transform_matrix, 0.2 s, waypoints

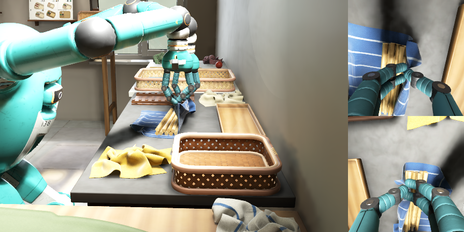R 570 -117 113, 0 0 -100, -100 1 0, 0, tips 0 -4 142, 12 6 146, -12 1 143. L 593 73 81, 0 0 -100, 100 -1 0, 0, tips 0 5 143, 12 -6 145, -12 -7 145. Base. Camera 609 -1269 391, -4 96 -27, 100 4 0
right matrix: -0.007 -1.000 0.000 0.570 -1.000 0.007 -0.003 -0.117 0.003 0.000 -1.000 0.113; gripper: 0.000; thumb: 0.000 -0.004 0.142; index: 0.012 0.006 0.146; middle: -0.012 0.001 0.143
left matrix: 0.012 1.000 0.003 0.593 1.000 -0.012 -0.002 0.073 -0.002 0.003 -1.000 0.081; gripper: 0.000; thumb: 0.000 0.005 0.143; index: 0.012 -0.006 0.145; middle: -0.012 -0.007 0.145
base: 0.000 0.000 0.000

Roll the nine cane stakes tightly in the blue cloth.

right matrix: -0.007 -1.000 -0.002 0.567 -1.000 0.007 -0.003 -0.117 0.003 0.002 -1.000 0.119; thumb: 0.000 0.005 0.137; index: 0.012 -0.004 0.141; middle: -0.012 -0.004 0.141
left matrix: 0.012 1.000 0.001 0.590 1.000 -0.012 -0.002 0.073 -0.002 0.001 -1.000 0.087; thumb: 0.000 -0.006 0.138; index: 0.012 0.003 0.141; middle: -0.012 0.004 0.140
